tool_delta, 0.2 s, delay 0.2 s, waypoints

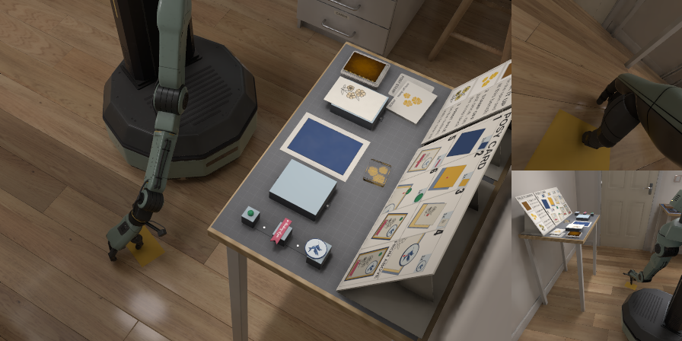R -443 2057 1003, -7 100 2, -85 -4 -53, 48, tips 20 10 148, 19 102 150, 8 53 90, -13 49 79. Base. Camera 2079, 0 84 55, 100 -1 0

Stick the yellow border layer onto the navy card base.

R499501483499500500485t502511481i502491485m500500500r500500500 B499500500
